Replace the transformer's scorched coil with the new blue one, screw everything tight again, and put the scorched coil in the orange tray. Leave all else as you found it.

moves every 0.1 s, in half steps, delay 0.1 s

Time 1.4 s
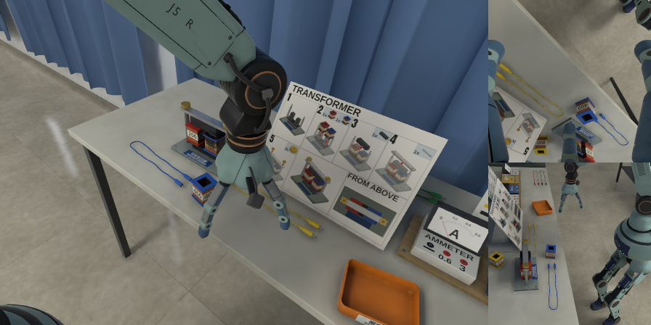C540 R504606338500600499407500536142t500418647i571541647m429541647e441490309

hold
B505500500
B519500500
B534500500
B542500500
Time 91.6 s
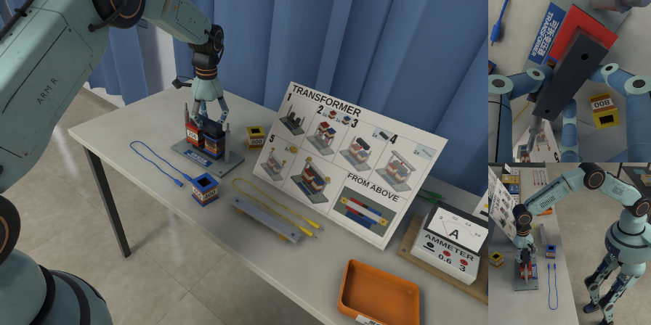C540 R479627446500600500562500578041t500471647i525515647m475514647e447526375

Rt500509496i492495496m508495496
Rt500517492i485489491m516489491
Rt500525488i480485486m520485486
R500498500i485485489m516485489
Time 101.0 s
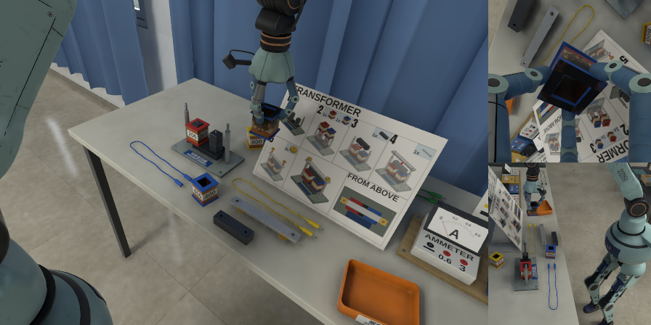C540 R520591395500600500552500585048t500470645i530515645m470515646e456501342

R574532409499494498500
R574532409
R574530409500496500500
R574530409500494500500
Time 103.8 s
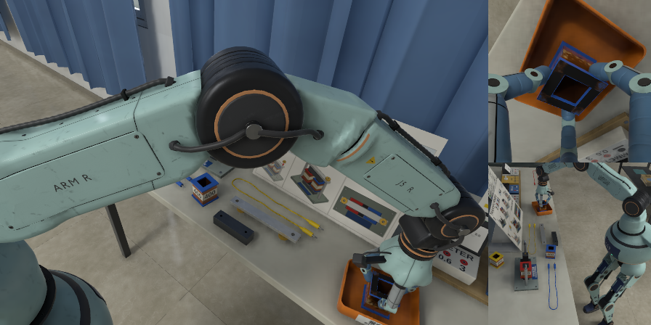C540 R578645321500600500542500591048t500470644i530515645m471515645e502540316

hold
Rt500504499i491497498m509497498
Rt500499500i499500500m500499500
R500498500t500498500i502501500m498501500
R500496500t500496500i503502500m497502500
R500492500t500488501i509506500m492506500
R498484501t500483501i514510500m486510500
R496464502t500486501i514510500m487510500
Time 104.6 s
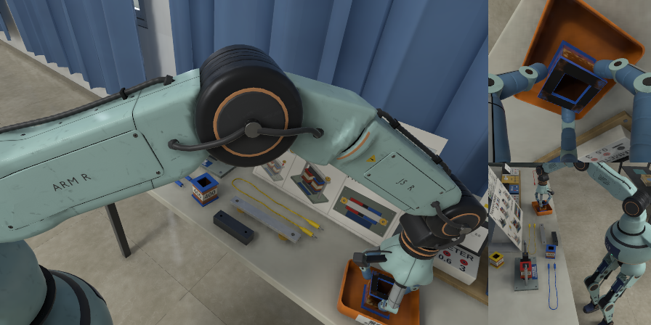C540 R578643322500600500542500591070t500458646i539521646m462521646e501539316

R490446507i506504501m494505501
R467438525500506500500t500497501i500500501
R439438546500510500500m502499500
R418446562500514500500i498499500
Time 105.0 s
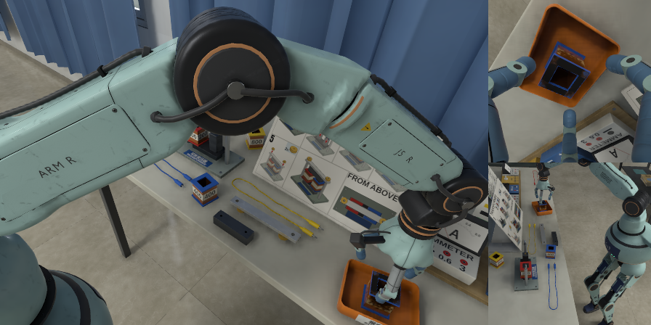C540 R571631327501600500545500589085t500450647i544525647m456526647e494526319

R408460568499516503500
R401470574499518503500
R400478576501518502500
R398484577501518502500
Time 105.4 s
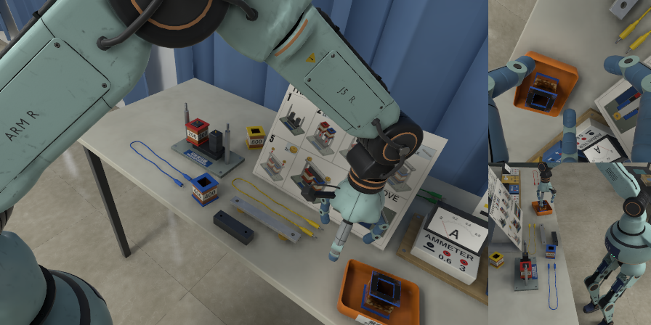C540 R553624340501600500555500583084t500450647i543525647m457525646e483514325

R398488577501516502500
R400494576501516502500
R398498577501518502500
R398500577501518502500
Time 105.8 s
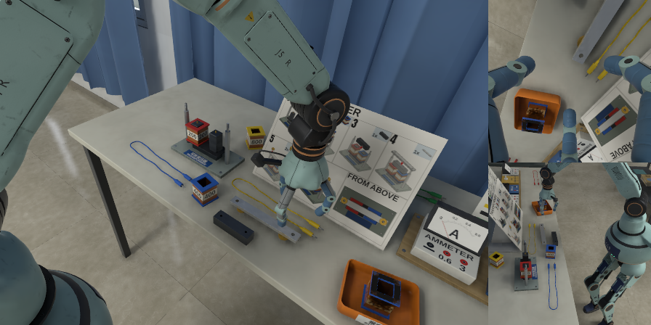C540 R531622357501600500565500576084t500450647i543525647m457525646e469504332

R398502577501516502500
R398506577501514502500
R399510574501512502500
R400514576502508504500
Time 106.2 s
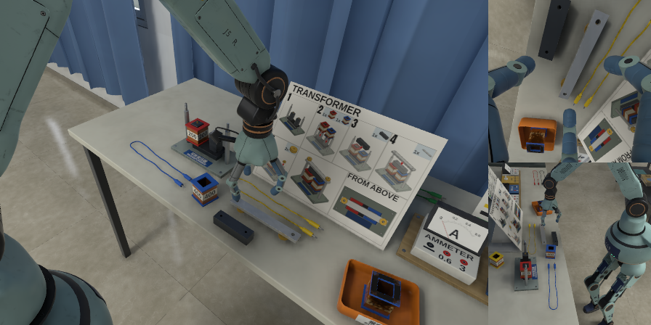C540 R509623374501600500574499567084t500450647i543525647m457525646e457499338

R402520575502504504500
R405530572
R413538566
R436542549
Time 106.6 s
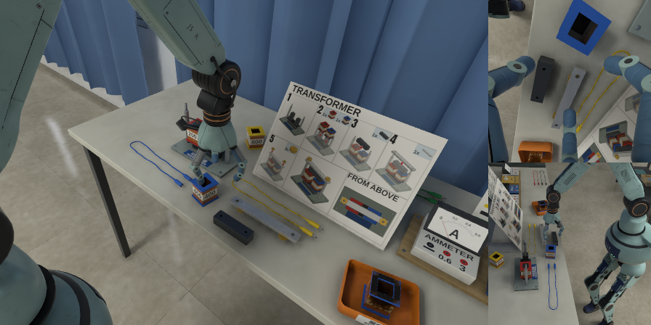C540 R488628389500600500576500565084t500450647i543525647m457525646e449499345

R463542529
R484528513
hold
R500500500
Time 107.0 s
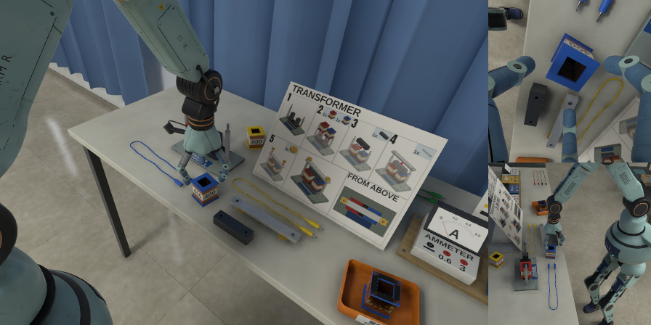C540 R480635395500600500576500565084t500450647i543525647m457525646e448503352

hold
R500502500
R500514500
R500526500
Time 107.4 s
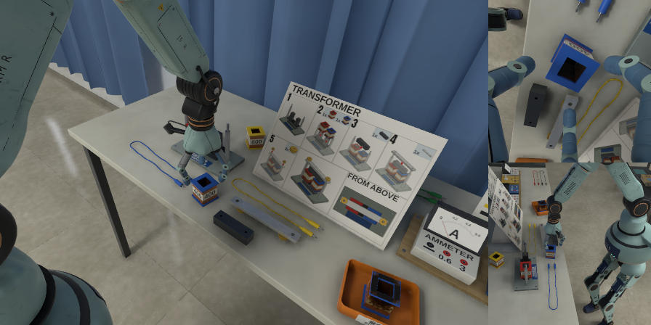C540 R480635395500600500576500565084t500450647i543525647m457525646e448503352

R501540502
R501544502
R500536500
R500524500
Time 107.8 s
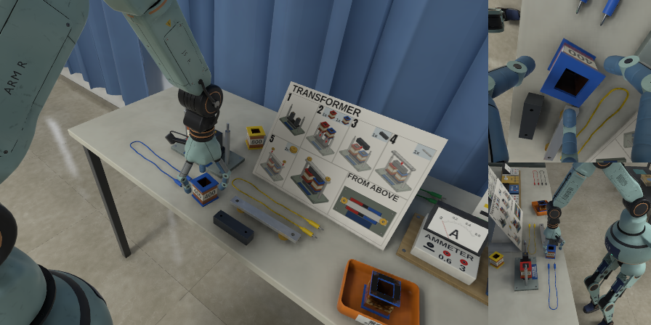C540 R480644395499600500576500565084t500450647i543525647m457525646e451507356

R500512500
hold
hold
Rt500506500i495497500m505497500
Rt500512500i490494500m510494500
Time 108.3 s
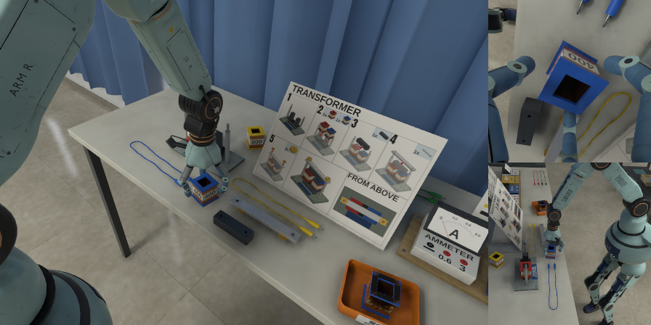C540 R480646395500600500576500565084t500450647i543525647m457525646e452509358

Rt500512500i489494500m510494500
Rt500512500i489494500m510494500
Rt500512500i489494500m510494500
Rt500501499i498499499m501499500
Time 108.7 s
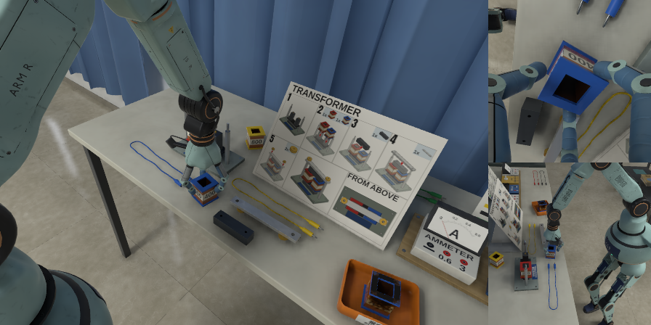C540 R480646395500600500576500565056t500465647i532518647m468518646e452509358

Rt500503498i494497497m505497498
Rt500507496i486493494m513493495
R500498500t500513496i481490493m518490493
R500486500m517492494
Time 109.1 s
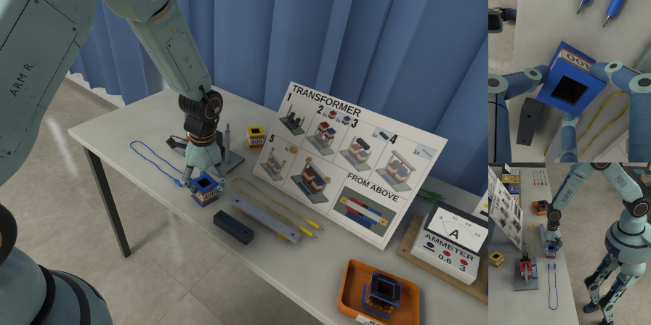C540 R480646395500600500576500565048t500470645i529516645m470515646e452509358

R497472503500498500500t500509497
R483454516500494500500m517493494
R469436533500490500500
R458424553500486500500m518493494
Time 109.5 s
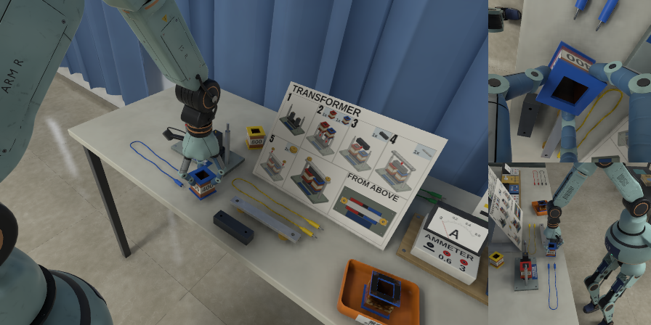C540 R477637399500600500573500569048t500470645i529516646m470515646e447504355

R455418572500482500500
R467420584500482500500
R483422592500486500500
R509428596500492500500
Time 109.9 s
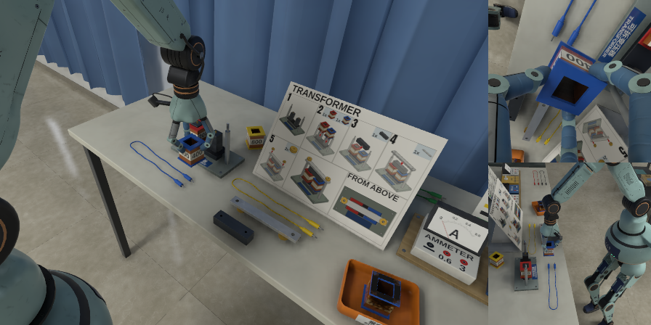C540 R470620416500600500564500577048t500470645i529515646m471516646e440502355

R533438597501496502500
R557460586
R570484570
R555510546i482493494
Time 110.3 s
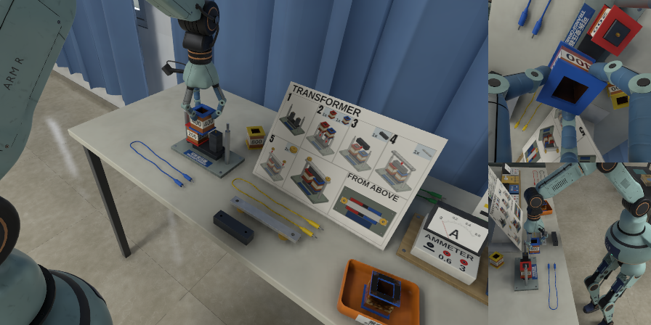C540 R479611433500600500563501578048t500471645i529515646m471516646e443508361

R535526524
R515520509
hold
R499500498
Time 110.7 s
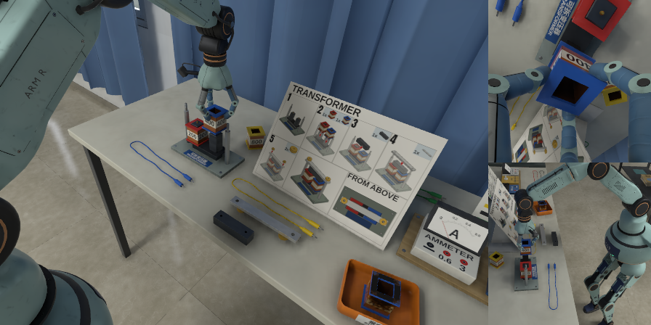C540 R485615438499600500563500578048t500471645i529516646m471516646e448517367

hold
R500500500
R502508504
R504520505
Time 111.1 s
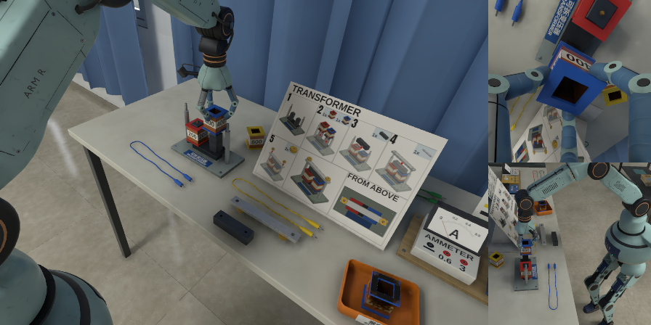C540 R485615438500600500563500578048t500471645i529516646m471516646e448517367

R503524503
R501526502
R500536500
R500548500i481494494m518493494
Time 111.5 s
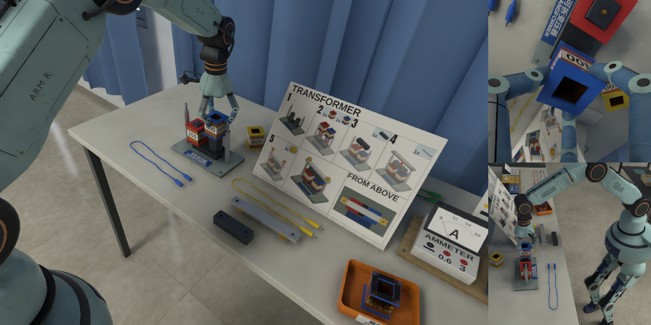C540 R486622439500600500563500578048t500471645i529516646m471516646e449519369

R500556500
R500558500
R501542502
R501526502
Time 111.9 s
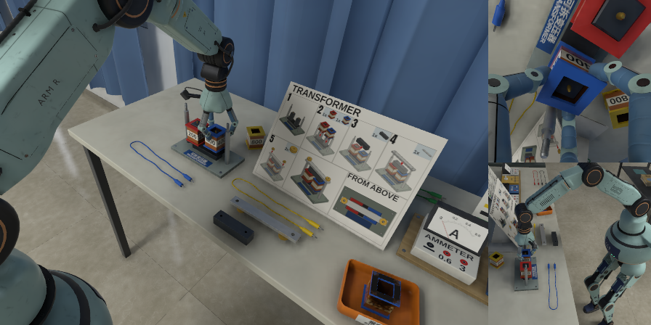C540 R486634439499600500563500578048t500470645i529516646m470515646e451526373

R501510502
hold
hold
R501502502t500504499i490497498m509497498
Rt500501500i499500500m501500500
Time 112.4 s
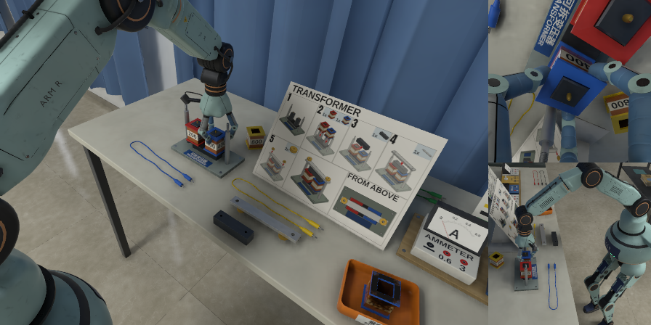C540 R485636439500600500563500578048t500470645i529515646m470515646e451526373

R503500501t500498500i502501500m498501500
R502498499t500496500i503502500m497502500
R500492500t500489500i509506500m491506500
R500484500t500485501i511509500m490508501
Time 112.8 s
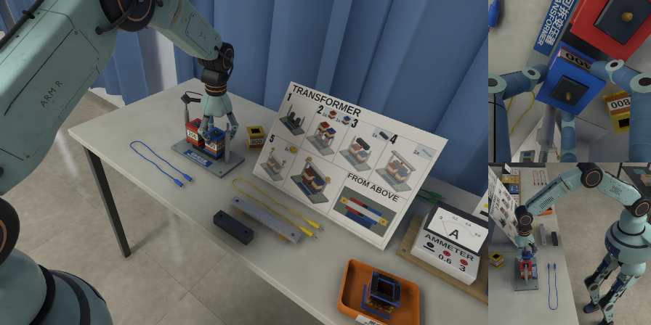C540 R486635439500600500563500578055t500466645i532516646m468516646e451526373

R500466500t500489501i508507500m493506501
R500442500t500495501i504503501
R499414498i501500500
R499392494
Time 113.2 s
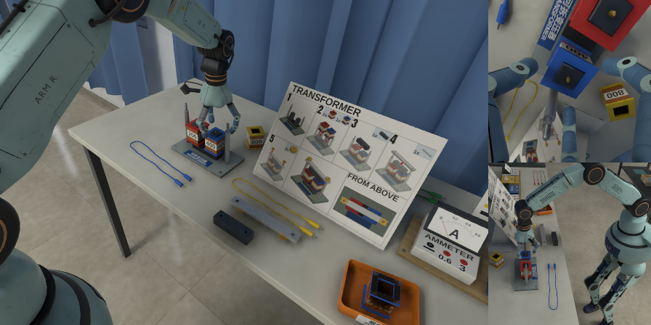C540 R486623439500600501563500578078t500453647i541524647m460523647e450520369

R503382486498498501500i499500500
R505384476
R510394458
R514414437500500500500
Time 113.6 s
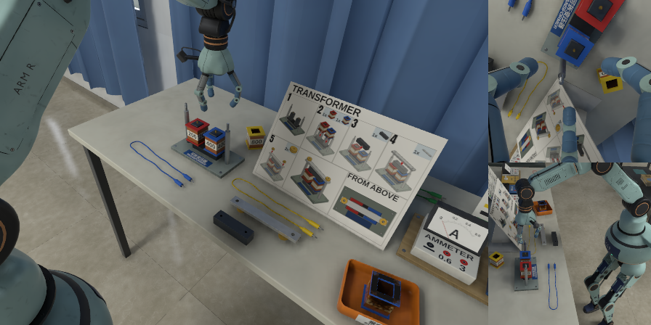C540 R487598433500600500562500578077t500453647i541524647m460523647e447509360

R518456416
R522492401
R525530397
R525554397
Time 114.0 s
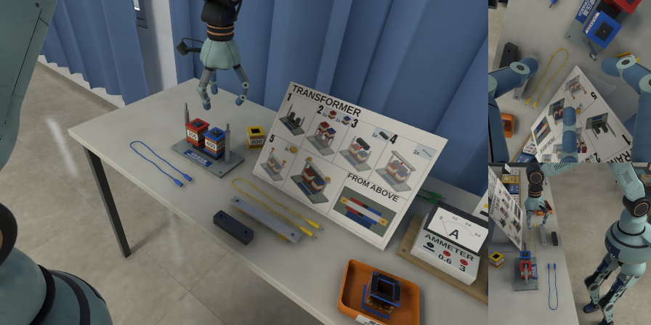C540 R491593416500600501562499579077t500453647i541524647m460523647e445500350

R523570403
R523580407
R521586412497500499500
R521588417
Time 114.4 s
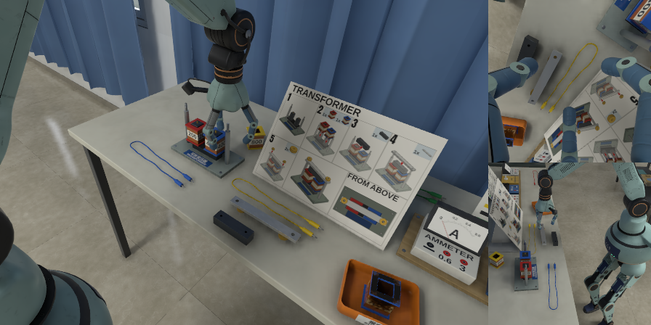C540 R496609395499600501562500579077t500453647i541524647m460523647e447496342

R520592420
R519592424
R516596427
R515592435
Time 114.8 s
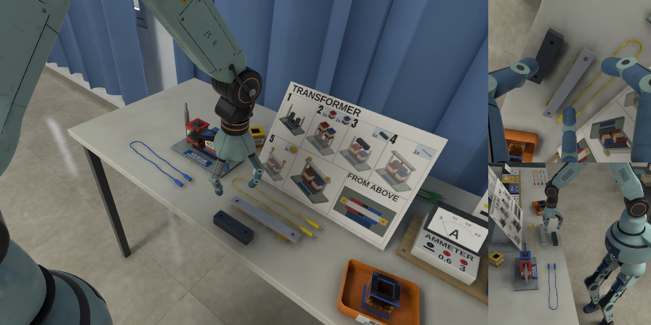C540 R500629378499600500562500579077t500453647i541524647m460523647e454499342

R512574451
R506556469
R503530486
hold
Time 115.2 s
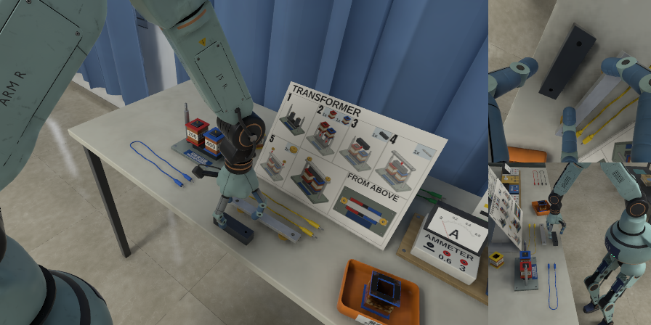C540 R502644368499600500562501579077t500453647i541524647m460523647e463506344

hold
hold
R500512500
R501526502
R501536502
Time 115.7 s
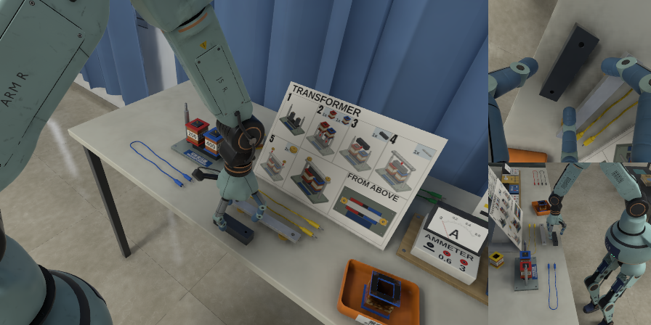C540 R502645368500600500562500579077t500453647i541524647m460523647e464507345

R501538502
R500532500
R500520500
R500510500
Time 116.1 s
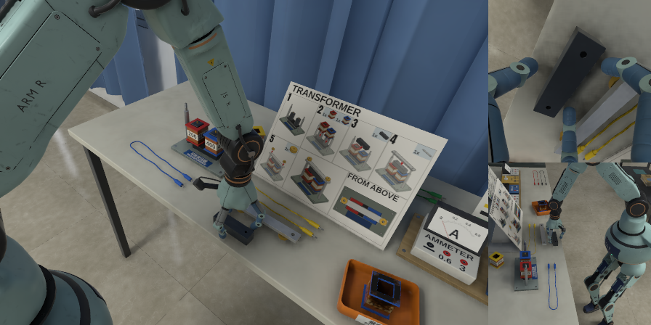C540 R502653368499600500562501579077t500453647i541524647m460523647e468512348

hold
hold
hold
Rt500512500i490494500m511494500
hold
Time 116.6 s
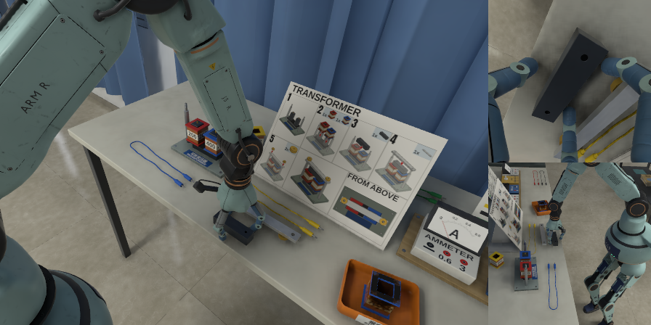C540 R502654368500600500562500579077t500453647i541524647m460523647e469513348

Rt500512500i490494500m511494500
Rt500512500i489494500m511494500
Rt500512500i489494500m511494500
Rt500513500i489494500m511494500
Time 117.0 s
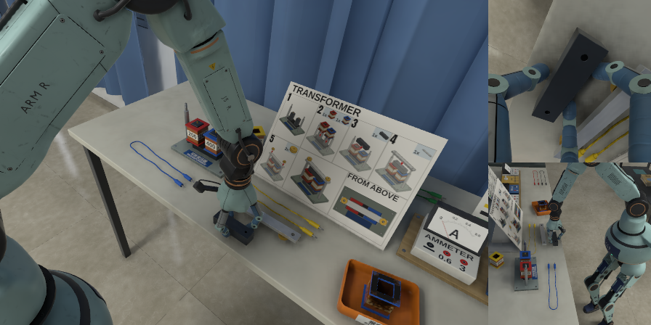C540 R502654368500600500562500579049t500468647i529517647m472516647e469513348

Rt500502499i495497499m502499499
Rt500510496i492494496m509493495
Rt500518491i484488490m518487489
Rt500525488i479485486m523483485
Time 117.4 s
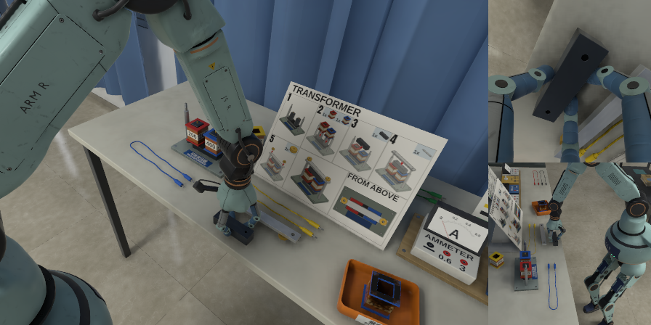C540 R502654368500600500562500579036t500472647i520514647m479514647e469513348

R500492500i483485488m517484488
R501480502i491485493m509484493
R487464510t500523489i496485495m504484494
R465446526i497484496m503483495
